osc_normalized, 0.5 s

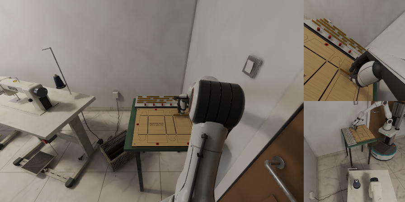R 593 -357 854, -1 2 -100, 93 -38 -2, 6, tips 21 54 176, 34 81 178, 9 81 178, -14 60 81, -32 59 74. Base. Head -23 36. Camera 22 121 1473, 75 -32 -59, -39 -92 0

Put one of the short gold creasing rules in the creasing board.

[0.394, -0.133, 0.161, 0.000, 0.000, 0.000, 0.89, -0.001, -0.008, 0.003, 0.000, 0.000, 0.000, 0.000, 0.000, 0.000, 0.002, -0.009, 0.056, 0.000, -0.007, 0.035, 0.000, 0.000, 0.000, 0.000, 0.000]
